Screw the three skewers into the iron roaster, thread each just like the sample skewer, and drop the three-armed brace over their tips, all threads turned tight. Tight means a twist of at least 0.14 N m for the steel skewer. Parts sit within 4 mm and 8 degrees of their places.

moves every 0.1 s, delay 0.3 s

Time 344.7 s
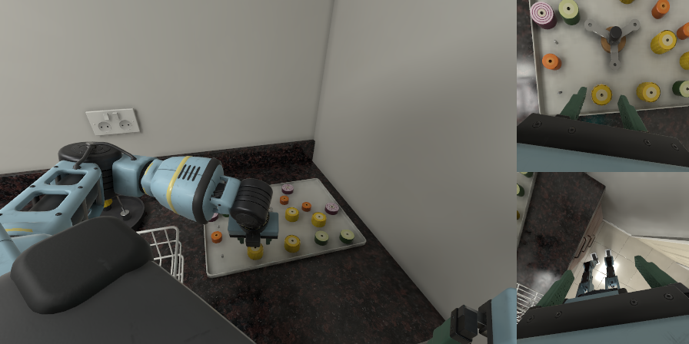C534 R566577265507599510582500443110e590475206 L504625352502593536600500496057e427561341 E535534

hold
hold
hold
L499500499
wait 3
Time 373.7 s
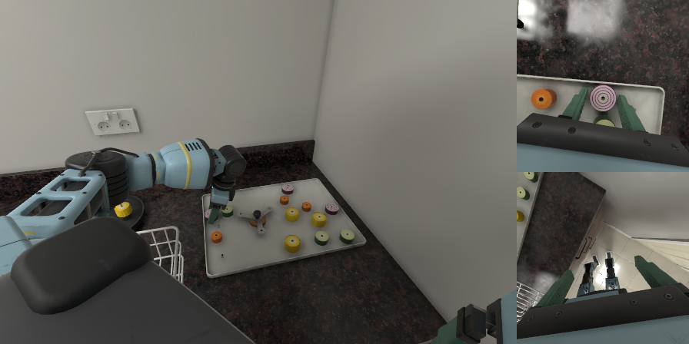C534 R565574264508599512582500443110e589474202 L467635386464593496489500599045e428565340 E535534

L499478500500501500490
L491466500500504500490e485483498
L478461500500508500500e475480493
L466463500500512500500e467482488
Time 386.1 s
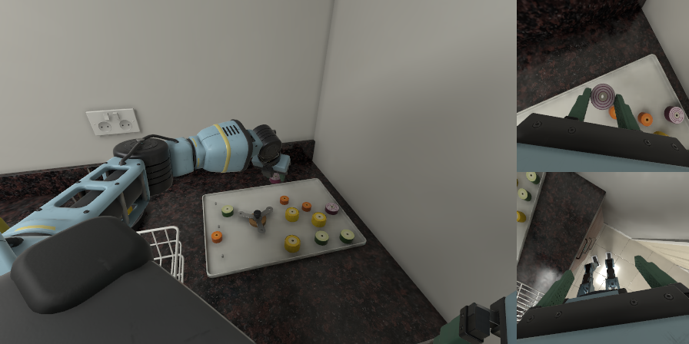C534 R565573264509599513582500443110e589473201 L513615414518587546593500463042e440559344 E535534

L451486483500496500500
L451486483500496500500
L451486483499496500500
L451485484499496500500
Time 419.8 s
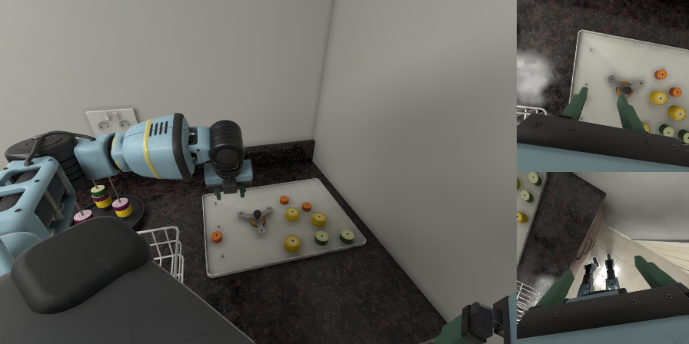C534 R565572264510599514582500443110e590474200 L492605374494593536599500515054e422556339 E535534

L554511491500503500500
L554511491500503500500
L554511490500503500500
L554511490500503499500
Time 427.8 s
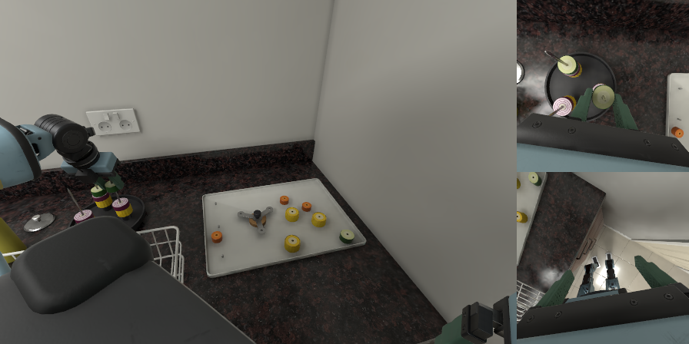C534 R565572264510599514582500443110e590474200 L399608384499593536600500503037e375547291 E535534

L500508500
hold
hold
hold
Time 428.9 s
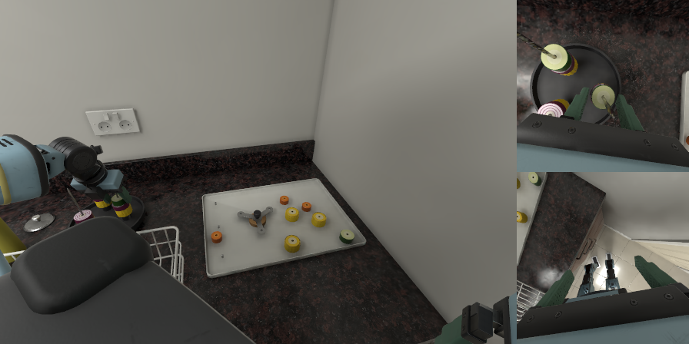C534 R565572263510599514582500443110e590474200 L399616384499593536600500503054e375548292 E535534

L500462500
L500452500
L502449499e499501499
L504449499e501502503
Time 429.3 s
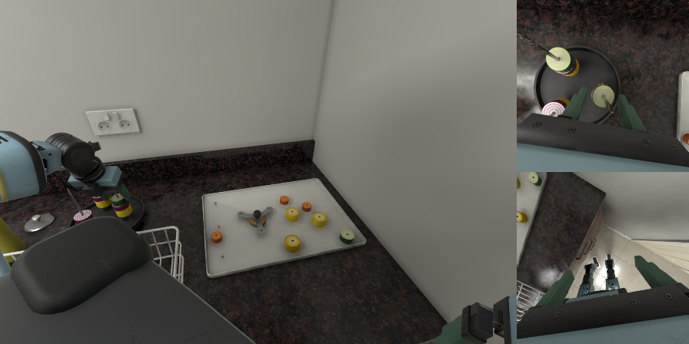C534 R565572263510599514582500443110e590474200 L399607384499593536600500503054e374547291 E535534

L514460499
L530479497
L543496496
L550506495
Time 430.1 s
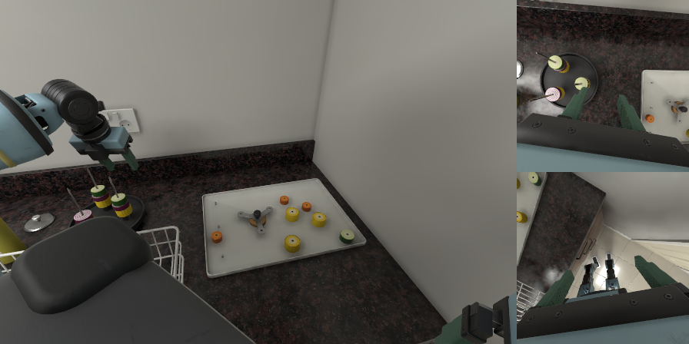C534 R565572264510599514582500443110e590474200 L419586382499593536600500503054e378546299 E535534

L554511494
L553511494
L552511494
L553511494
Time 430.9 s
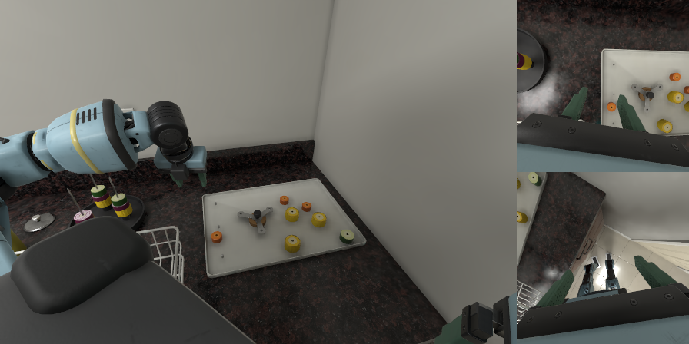C534 R565572264510599514582500443110e590474200 L469597376499593536600500502054e398551326 E535534

L553511494
L553511495
L553511494
L553511494
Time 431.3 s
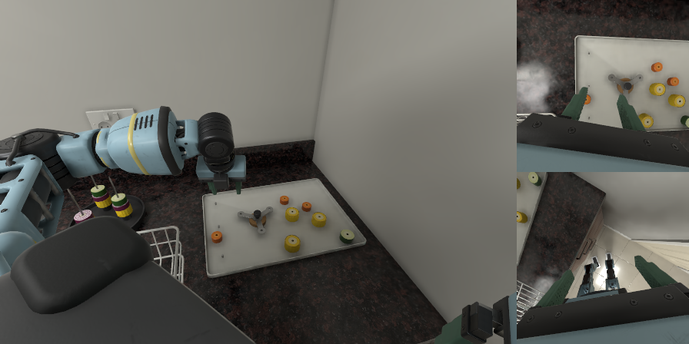C534 R565572264510599514582500443110e590474200 L493601373499593536600500502054e417553338 E535534

L554511494
L553510494500501499500e551504508
L553510494e550503504
L553510494
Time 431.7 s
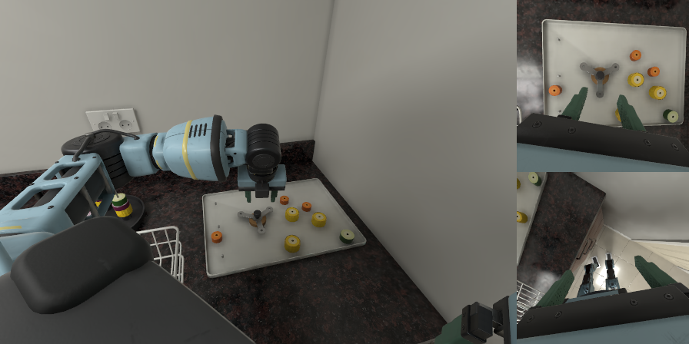C534 R565572264510599514582500443110e590474200 L517606370499593536600500502054e440557344 E535534

L553511494500500500500
L553512494
L554511494
L554510494
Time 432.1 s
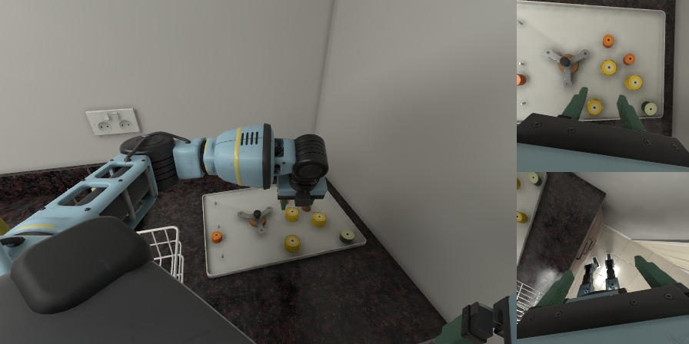C534 R565572264510599514582500443110e590474200 L540611368499593536600500502054e463559345 E535534

L550514495
L543520495
L531522497500501499500
L515520499
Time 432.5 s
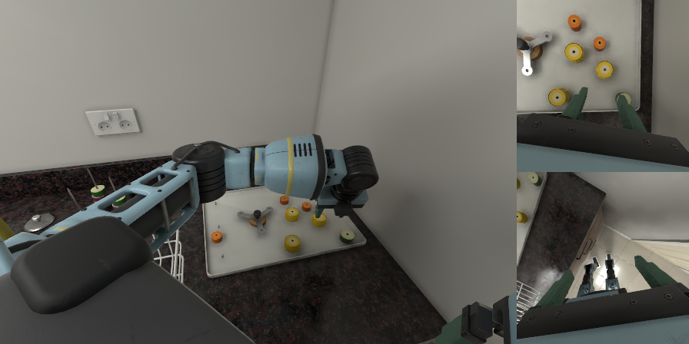C534 R565572264510599514582500443110e590474200 L563616365499593536600500502054e486562338 E535534

L504514501
L500507500
L500501500500500500500
hold
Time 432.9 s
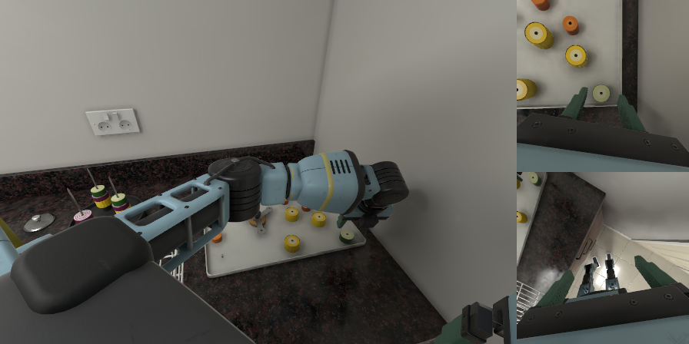C534 R565572264510599514582500443110e590474200 L571624364500593536600500501054e495566332 E535534

hold
hold
hold
L500512500
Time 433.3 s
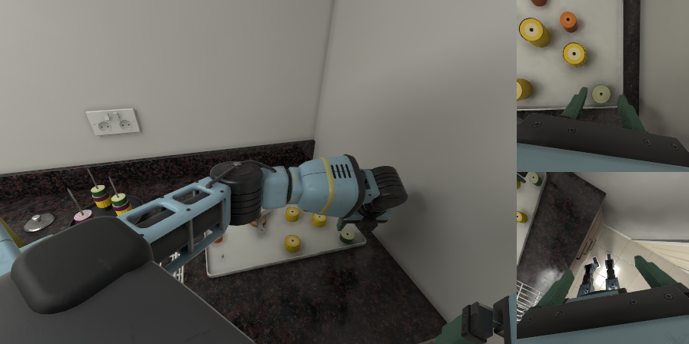C534 R565572264510599514582500443110e590474200 L571625364500593536600500501054e495566332 E535534

L500524500
L500526499
L500518500
L500509500
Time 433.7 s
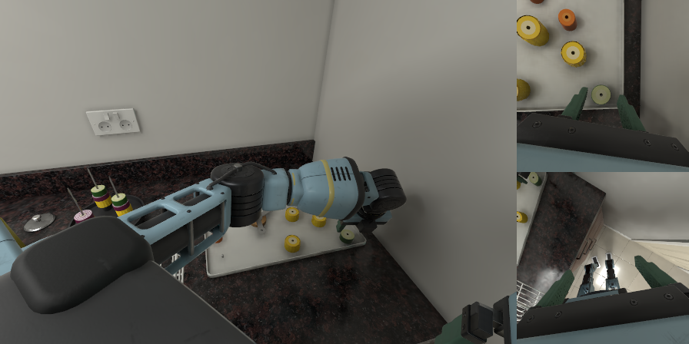C534 R565572264510599514582500443110e590474200 L571631364499593536600500501054e496569331 E535534

hold
L500500500
hold
hold
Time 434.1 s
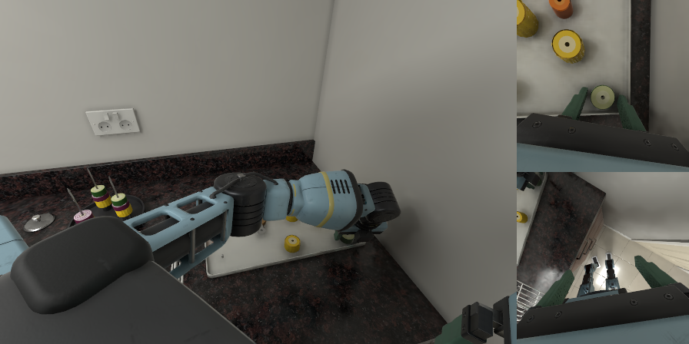C534 R565572264510599514582500443110e590474200 L571635364500593536600500501054e496571330 E535534

L500500500500500500460
L500500500500500500460
L500500500500500500460
L500500500500500500490
L499492500500500500490e498493503
L498478500500500500490e495486507
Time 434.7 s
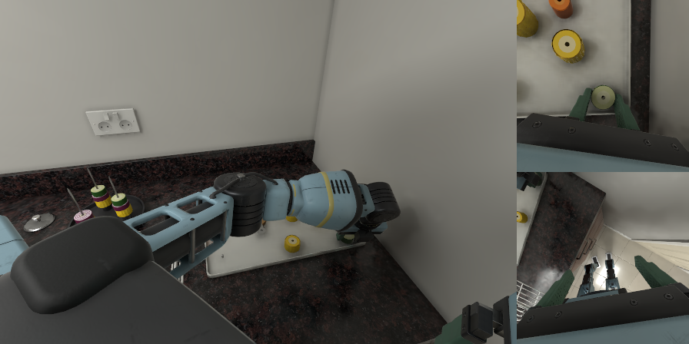C534 R565572264510599514582500443110e590474200 L571635364500593536600500501037e496571330 E535534

L488469500500500500490e485484513
L473470499500499500500
L459475500500498500500
L451482501
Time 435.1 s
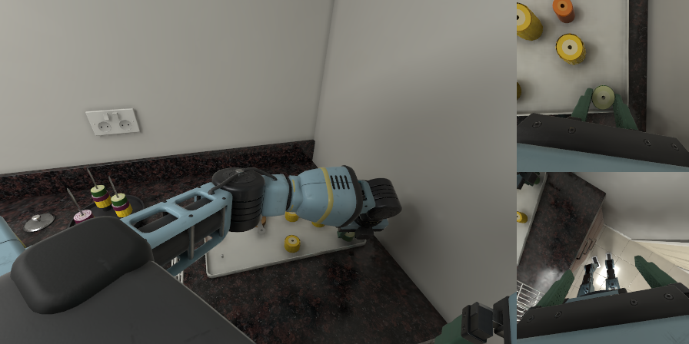C534 R565572264510599514582500443110e590474200 L570628364500593536600500501037e493567333 E535534

L447488500499498501500
L446490500
L446490499500498500500
L446489499500498500500
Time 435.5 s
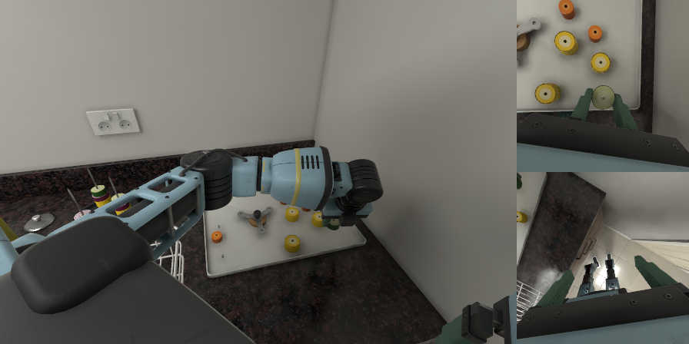C534 R565572264510599514582500443110e590474200 L553619364500593536600499503037e473563342 E535534

L447489500500498501500e450490502
L447490500499498501500
L447490500499498501500
L447490500
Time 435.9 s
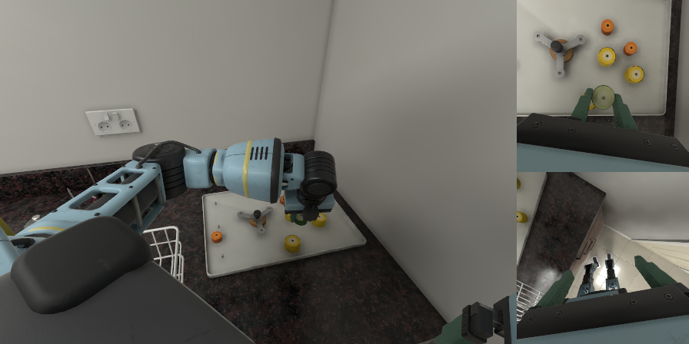C534 R565572264510599514582500443110e590474200 L529614364499593536600499506037e450561345 E535534

L447489499500498500500
L447489499500498500500
L448489500500498501500
L448490500
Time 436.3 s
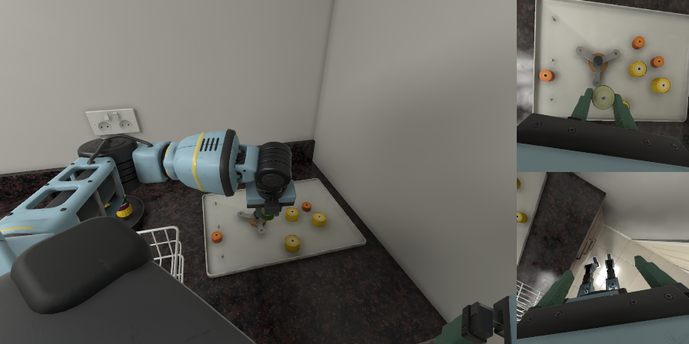C534 R565572264510599514582500443110e590474200 L503609364498593536600499508037e427557341 E535534

L448489500500498500500
L448489500
L448489500500498500500
L448489499
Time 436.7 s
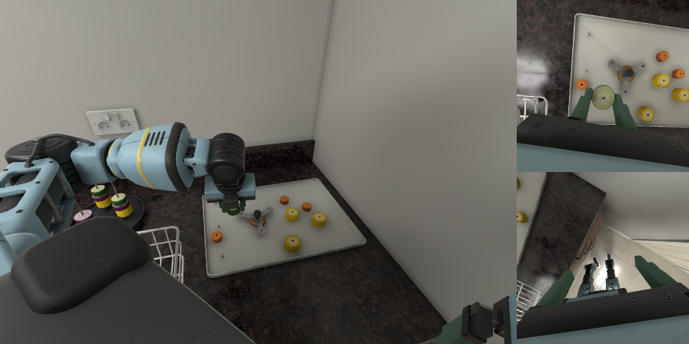C534 R565572264510599514582500443110e590474200 L483605364496593536599500510037e406553331 E535534

L448489499500498501500
L448489500
L449489500500498500500
L448489500e475496457
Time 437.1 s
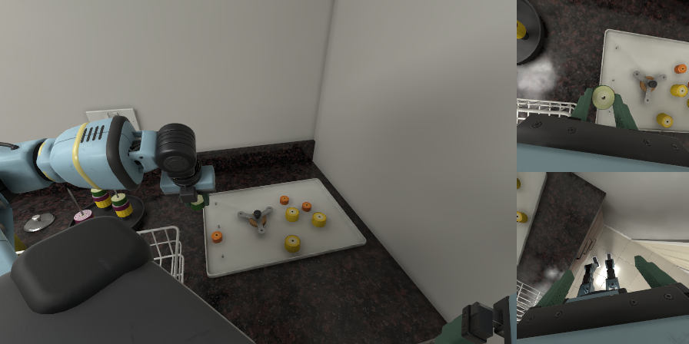C534 R565572264510599514582500443110e590474200 L457599363495593536599500514037e388549314 E535534

L448489500500498500500
L449489500
L448489500500498501500
L448490500e490499466
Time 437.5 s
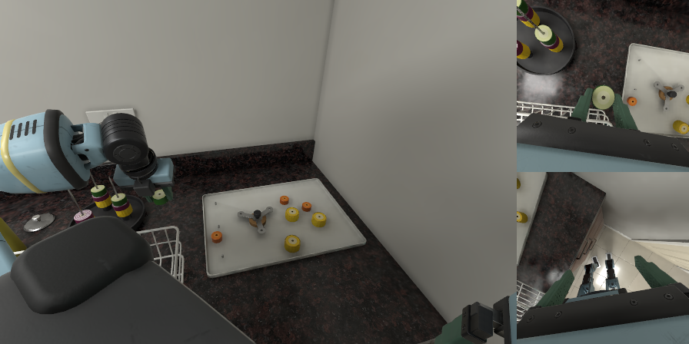C534 R565572264510599514582500443110e590474200 L437595364495593536599499515037e376546295 E535534

L448489500500498500500e492501469
L448489500500498500500e494501472
L449489500500498500500e496500476
L448489500e497500480
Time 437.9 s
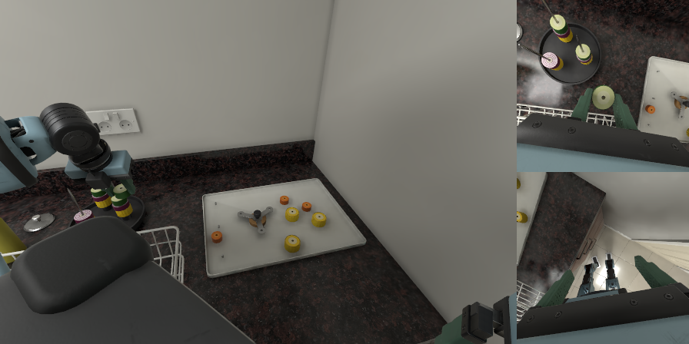C534 R565572264510599514582500443110e590474200 L414590363494593536598500518037e371545280 E535534

L451491501500498501500e498500484
L458496500e499501489
L470504500
L485511500
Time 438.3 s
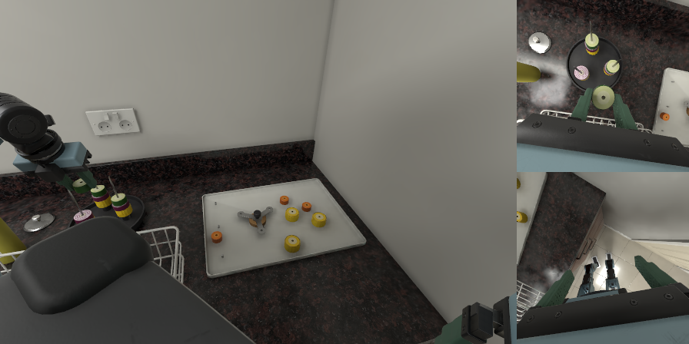C534 R565572264510599514582500443110e590474200 L391585363493593535598499520037e370545271 E535534

L495511500
L499506500
hold
hold
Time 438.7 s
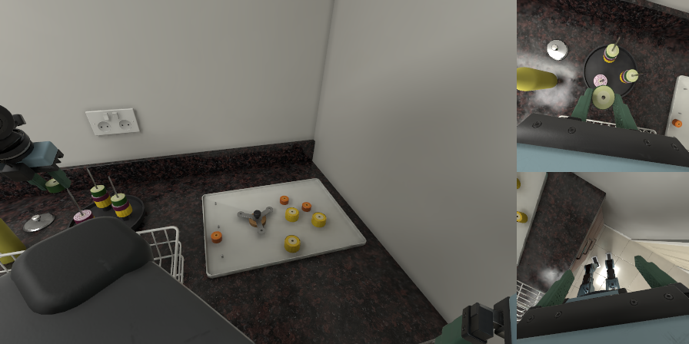C534 R565572263510599514582500443110e590474200 L380588363492593535598500521037e370546268 E535534

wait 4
L500499501
hold
hold
hold
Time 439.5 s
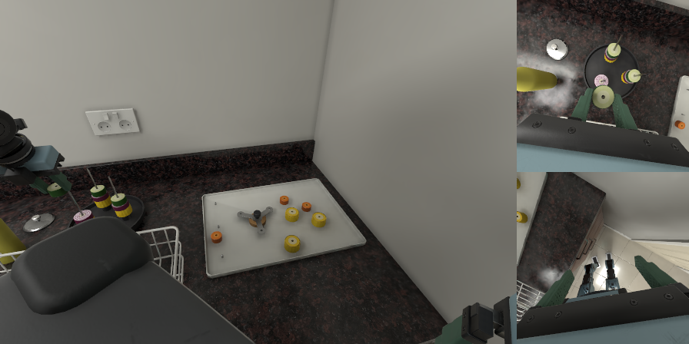C534 R565572263510599514582500443110e590474200 L380588363492593535598500521037e370546268 E535534

L498500509
L495500518
L495502518
L497503513
L499502506
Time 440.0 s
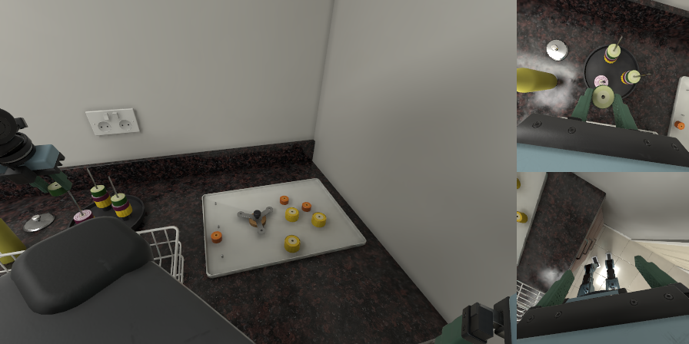C534 R565572263510599514582500443110e590474200 L379588366492593535598500521037e370546272 E535534

hold
hold
hold
L500501500
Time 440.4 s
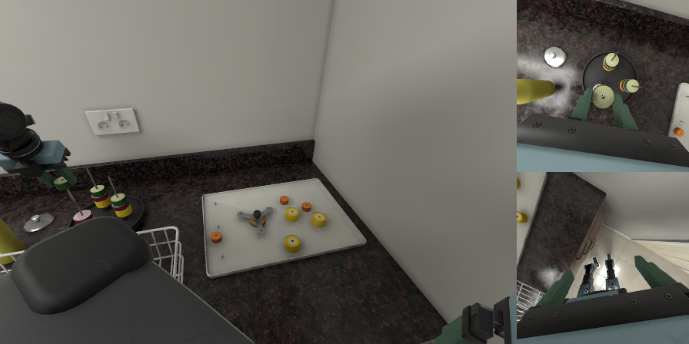C534 R565572263510599514582500443110e590474200 L378589371492593535598500521037e370546275 E535534

L500503500
L500505500
L500505500
L500505500
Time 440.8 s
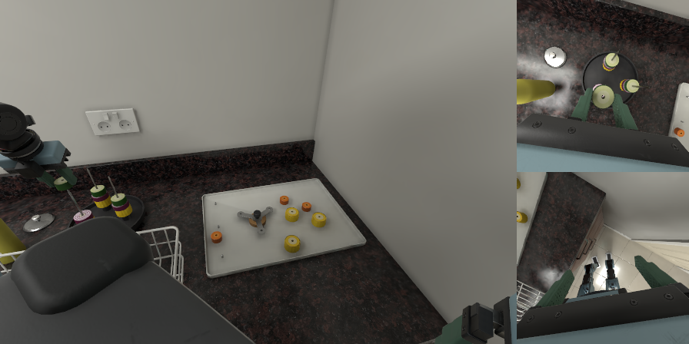C534 R565572263510599514582500443110e590474200 L378590371492593535598500521037e370546275 E535534

L500506500
L500506500
hold
L499502501
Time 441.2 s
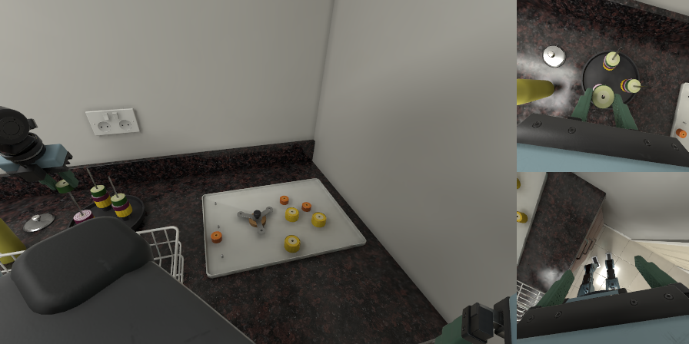C534 R565572263510599514582500443110e590474200 L378592371492593535598500521037e370546275 E535534

hold
hold
L500516501
L500532501e499506499
L499541501500500499500e500508501
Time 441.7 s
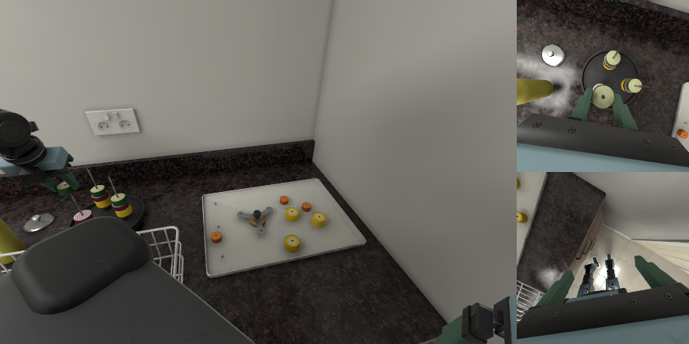C534 R565572263510599514582500443110e590474200 L378593370492593535598500521037e370546275 E535534

L500542501e500506502
L500534501e500504503
L499522501
L499511501
